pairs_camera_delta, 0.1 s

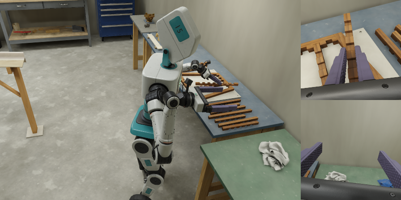R 340 -9 1126, 97 -3 23, 20 58 -79, 128. L 554 -139 2020, 81 51 28, -2 50 -87, 19. Base. Camera 1130, 4 -81 -58

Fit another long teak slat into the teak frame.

R: position x=+0 y=+0 z=+0 | L: position x=-23 y=-22 z=+36 rotation rx=-0.4 ry=-4.5 rz=-2.3 grip=-19 | base forward=+0 left=+0 turn_left=+0.0
